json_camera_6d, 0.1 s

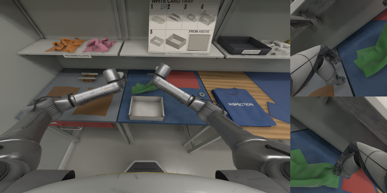R 99 -157 808, 2 46 89, 3 -89 46, 0, tips 15 29 135, 20 44 129, 6 48 130, -11 52 132. L -177 -105 795, 1 53 85, -4 85 -53, 54, tips 13 -16 134, 24 -86 135, 6 -86 135, -12 -86 132. Base. Head 0 50. Camera 630, 0 -64 -77
{"right": {"position": [0.099, -0.157, 0.808], "rotation": [-0.999, -0.020, 0.029, 0.031, -0.889, 0.457], "gripper": 0.000, "thumb": [0.015, 0.029, 0.135], "index": [0.020, 0.044, 0.129], "middle": [0.006, 0.048, 0.130], "ring": [-0.011, 0.052, 0.132]}, "left": {"position": [-0.177, -0.105, 0.795], "rotation": [0.999, 0.027, -0.024, -0.036, 0.850, -0.525], "gripper": 0.054, "thumb": [0.013, -0.016, 0.134], "index": [0.024, -0.086, 0.135], "middle": [0.006, -0.086, 0.135], "ring": [-0.012, -0.086, 0.132]}, "base": [0.000, 0.000, 0.000], "head": [0.001, 0.873]}

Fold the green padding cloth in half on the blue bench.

{"right": {"position": [0.098, -0.180, 0.829], "rotation": [-1.000, -0.021, 0.022, 0.028, -0.910, 0.413], "gripper": 0.000, "thumb": [0.016, 0.034, 0.134], "index": [0.022, 0.039, 0.127], "middle": [0.006, 0.048, 0.130], "ring": [-0.011, 0.051, 0.132]}, "left": {"position": [-0.177, -0.105, 0.795], "rotation": [0.999, 0.027, -0.025, -0.036, 0.850, -0.526], "gripper": 0.054, "thumb": [0.013, -0.016, 0.134], "index": [0.025, -0.087, 0.135], "middle": [0.006, -0.086, 0.135], "ring": [-0.012, -0.086, 0.132]}, "base": [0.000, 0.000, 0.000], "head": [0.002, 0.873]}
